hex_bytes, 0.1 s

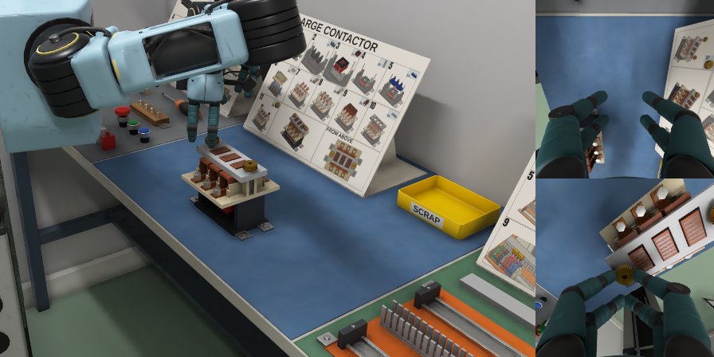R -109 542 1190, -8 100 -1, 4 -1 -100, 17, tips 18 -17 130, 19 17 130, -19 5 127, -19 -5 127. L -64 519 1370, 0 100 0, 81 0 59, 45, tips 19 31 131, 19 -30 131, -19 -30 131, -19 30 131. Base. Camera 681, 1 47 88, 100 -3 0

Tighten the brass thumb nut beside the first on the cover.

80C7D47FF83880AACEFAD8008008008008008008008008008008008008008008008008008009A6800800800800800800800800800800800800800800800
